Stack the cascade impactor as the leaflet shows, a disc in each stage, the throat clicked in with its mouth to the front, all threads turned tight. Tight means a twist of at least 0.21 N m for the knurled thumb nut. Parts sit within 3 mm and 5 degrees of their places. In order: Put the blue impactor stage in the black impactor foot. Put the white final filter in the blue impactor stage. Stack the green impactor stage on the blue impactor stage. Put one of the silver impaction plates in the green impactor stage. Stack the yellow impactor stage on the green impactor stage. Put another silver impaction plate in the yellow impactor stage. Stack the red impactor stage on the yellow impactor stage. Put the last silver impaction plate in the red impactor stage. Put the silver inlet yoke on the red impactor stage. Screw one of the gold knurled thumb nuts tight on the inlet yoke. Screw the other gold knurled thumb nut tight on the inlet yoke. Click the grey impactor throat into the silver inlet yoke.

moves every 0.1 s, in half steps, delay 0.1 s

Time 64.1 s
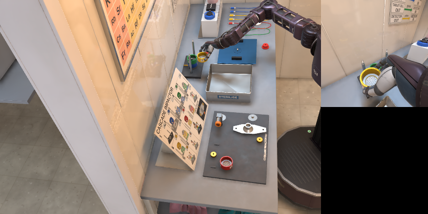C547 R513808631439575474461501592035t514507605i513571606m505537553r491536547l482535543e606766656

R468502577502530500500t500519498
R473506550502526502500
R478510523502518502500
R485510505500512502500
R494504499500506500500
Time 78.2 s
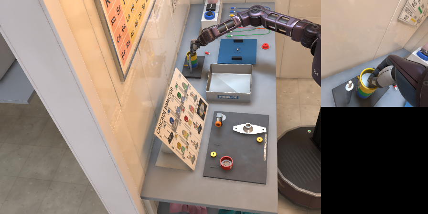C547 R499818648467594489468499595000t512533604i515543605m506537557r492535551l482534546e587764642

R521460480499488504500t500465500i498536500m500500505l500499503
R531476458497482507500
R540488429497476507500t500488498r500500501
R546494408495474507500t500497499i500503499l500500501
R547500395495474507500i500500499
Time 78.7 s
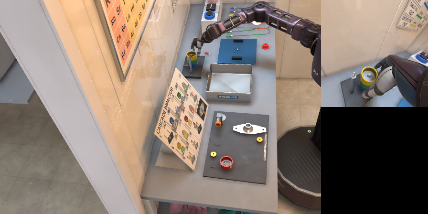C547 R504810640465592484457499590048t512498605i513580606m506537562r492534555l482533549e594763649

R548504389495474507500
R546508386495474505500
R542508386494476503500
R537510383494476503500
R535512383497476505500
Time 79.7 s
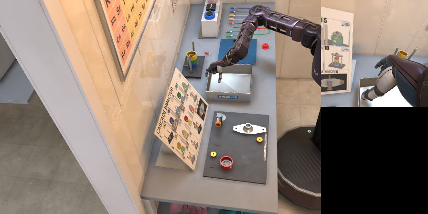C547 R524814584468587463424499565048t512498604i513580605m506537562r492534555l482533550e588766643

R519512383494480503500e443478433
R517510383494482503500
R517512383496484503500
R514510381494486503500e452510416
R510510382494488503500
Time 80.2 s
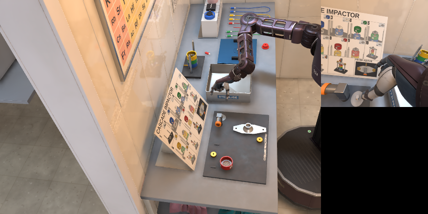C547 R528816557472585455415500552048t512498604i513580605m506537562r492534555l482533550e574766626

R510512380494490503500
R508512380494492503500
R508512380494492503500e476520397
R506512381494496503500e484518393
R506514381493498503500e491520390
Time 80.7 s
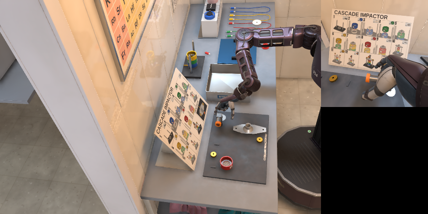C547 R530820526475582449410500544048t512498604i513580605m506537562r492534555l482533550e565770601

R504518381493500503500e500526390
R502516384493500503500e508524391
R504518389493500503500e515526397
R502520400493500505500e521526408
R499522421493498505500e521526429
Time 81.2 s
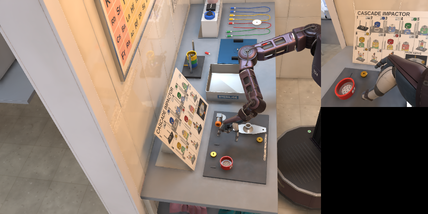C547 R531824493474578443410501543048t512498604i513580605m506537562r492534555l482533550e566775574

R496524446493496503500e517524452
R496520470494496503500
hold
hold
hold
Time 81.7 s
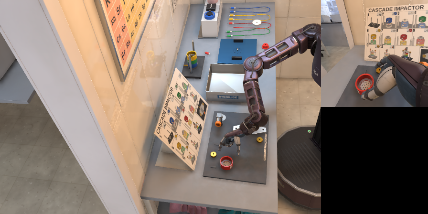C547 R531829480473575439409500541048t512498604i513580605m506537562r492534555l482533550e570780562

hold
hold
R500498502
hold
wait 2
R499514492500498500500
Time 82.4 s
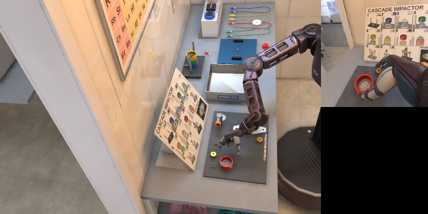C547 R530829481473575439409500541048t512498604i513580605m506537562r492534555l482533550e570780563

R493530483
R491542475
R491542473
R494534479
R497524486
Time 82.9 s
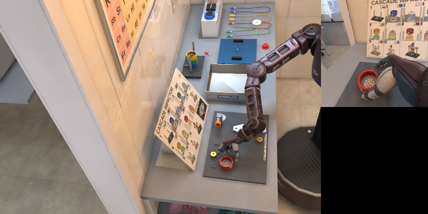C547 R528837476474575439408500540048t512498604i513580605m506537562r492534555l482533550e573785557

R499512492
hold
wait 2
Rt500505500i500494500
hold
Rt500505500
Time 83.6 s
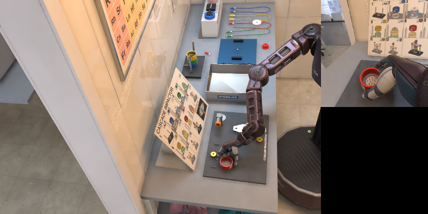C547 R528840474473575439408500540044t512500604i513577605m506537562r492534555l482533550e575788554

Rt500505500i500495500
Rt500505500i500494500
hold
Rt501500500i500499500
Rt501507500i501492500m500500499r500500499
Rt501514499i501485499m500500497r500500497l500500498
Rt501519499i502481498l501500498
R502488502500502500500i501482498m500500497
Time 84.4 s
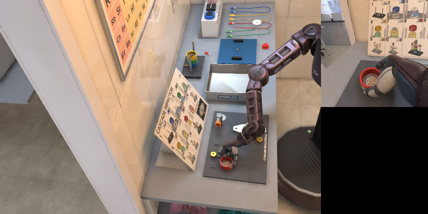C547 R527840474473575439408500540035t513506604i513571605m506537561r492534554l482533549e575788554

R503468507500506500500t501520498i502480497m500500497r500500498l501501498
R506450523500506500500i501480497r500500498
R511444549500504500500m500500497r500500498l500500498
R512444573
R512446593m500500498r500500498l500500498e464466598
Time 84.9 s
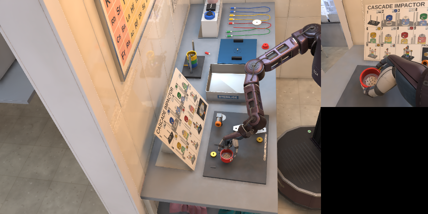C547 R529831481471575440410500543034t513507605i512570605m506537557r492534551l482533546e571784560

R511450602m500500498r500500498e470460609
R512456606500498500500e480466608
R511460610m500500498r500501498l500501498e489470614
R507464611500500500500e499474612
R505466613500504500500e507474611
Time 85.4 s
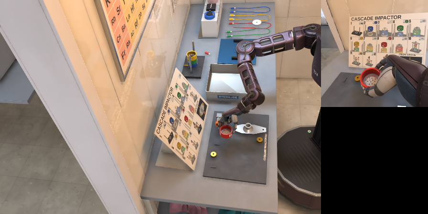C547 R531819507471574439410500543034t513507605i512570605m506537554r492534548l482534544e565775587

R503470611500506500500e516478605
R501474612502508500500t500519498m500501499r499501499l500501500e523482601
R499476612502510500500e529478602
R499480612500512500500e537482597
R495478613500514500500
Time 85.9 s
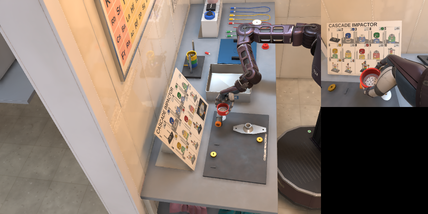C547 R531812536467574442413500549035t512507605i512570605m506538552r491535547l482535543e569770614

R493480613500516500500
R491484612500518500500
R489486612500520500500e555486575
R486486610500522500500
R484486611502522500500
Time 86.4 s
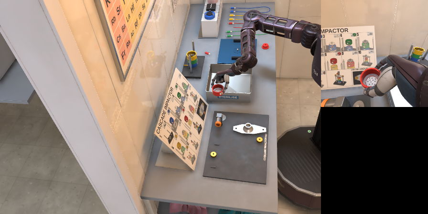C547 R528809562460574446420500560035t512507605i512570605m506538552r491535547l482535543e581767636

R482488611502522500500
R480490612500524500500
R480490610500526500500
R478490608500526500500
R476490608500526500500
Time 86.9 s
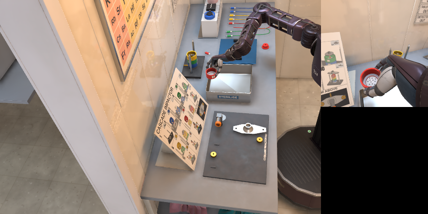C547 R522806591450574455434500575035t511507605i512570605m506538552r491535547l482535543e596766650

R475490606500526500500
R474490609502528500500
R473490607502528502500
R471490607500528502500
R471490603500528500500t502520498r500501500
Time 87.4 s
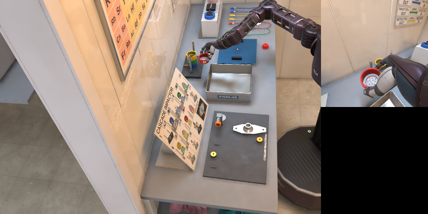C547 R514804623440574470455500589035t511507605i512570605m506538552r491535547l482535543e604766655

R469490604500530500500
R469492595502530500500
R470494579502528500500e482496491
R475498553502524500500e478494490
R481504528500518502500e477496488
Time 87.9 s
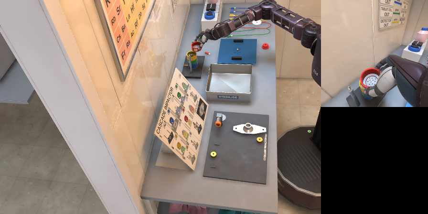C547 R507802646436575483476501597035t512507605i512570605m506538552r491536547l482535543e604765655

R488504510500512502500e482500491
Re491502496
hold
hold
hold
hold
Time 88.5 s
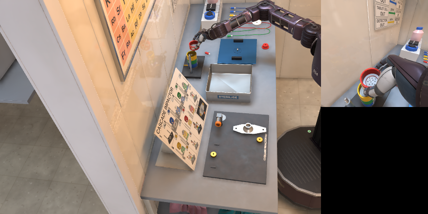C547 R504803650434574490485500599035t512507605i512570605m506538552r491536547l482535543e600765653

hold
R501498496
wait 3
R493510495
R485520495
R478530494
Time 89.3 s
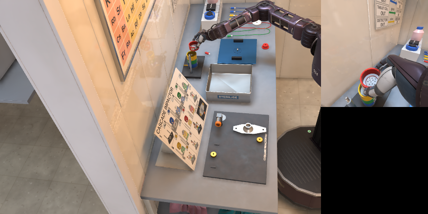C547 R503805649434574489485500599035t512507605i512570605m506538552r491536547l482535543e600765652

R478530494498500502500
R485530495
R493524497
R500520498
R502512498
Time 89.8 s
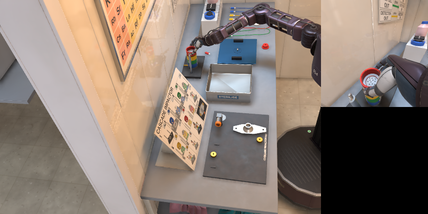C547 R499812649434574489485501599035t512507605i512570605m506538552r491536547l482535543e595767649

R502506500
hold
hold
R500500498500502500500t501510500i501490500
R502498498500504500500t499500500i499500500
R508490499t500498500i500502500
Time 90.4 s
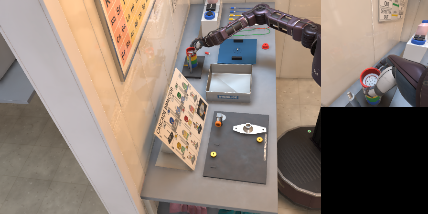C547 R499813649433574489485501599035t512506605i512570605m506538552r491536547l482535543e595768649

R516480501t500496500i500504500
R525466503t500491500i500510500m500499502r500500501l500500501
R527460503t500490500m500499505r500497503l500498504
R518472501t500495500i500506500r500499504l500499503
R508488499t501500500m500500505r500498504l501498505
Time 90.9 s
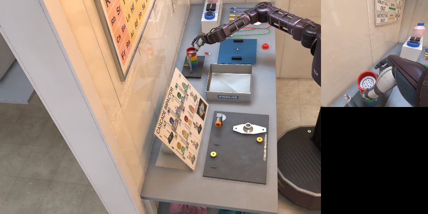C547 R503808649433574490486501599049t512497605i512580605m506537554r491535548l481535544e599766652

Rm500500505r500500505
hold
Rm500500503
R506494497500496498500t500510500i501489500r500500502l500500501
R511488494501490496500t500511500
